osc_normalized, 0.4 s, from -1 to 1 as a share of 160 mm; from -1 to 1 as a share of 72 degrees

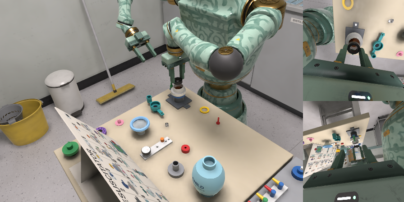R 334 -154 144, 0 84 -54, -100 0 1, 54. L 331 42 121, 0 1 -100, 100 -10 0, 37. Base. Camera 881 707 712, -41 -66 -63, -80 59 -10

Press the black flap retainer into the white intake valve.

[0.000, 0.000, 0.000, 0.000, 0.000, 0.000, 0.01, -0.003, -0.045, -0.009, 0.000, 0.000, 0.000, 0.42, 0.000, 0.000, 0.000]
